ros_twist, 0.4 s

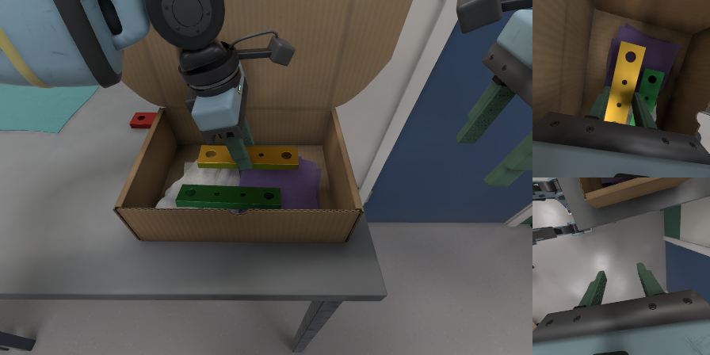R 423 -238 149, 0 1 -100, 100 -1 0, 54. L 513 33 63, 0 -23 -97, -100 2 -1, 39. Base. Head 0 50. Camera 221 0 348, 64 0 -77, 0 -100 0

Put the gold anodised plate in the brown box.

right_twist: {linear: {x: 0.000, y: 0.000, z: 0.000}, angular: {x: 0.00, y: 0.00, z: 0.00}}
right_gripper: {position: 0.054}
left_twist: {linear: {x: 0.002, y: -0.001, z: -0.066}, angular: {x: 0.00, y: 0.00, z: 0.00}}
left_gripper: {position: 0.029}
cmd_vel: {linear: {x: 0.000, y: 0.000}, angular: {z: 0.000}}
head: {pan: 0.00, tilt: 0.00}
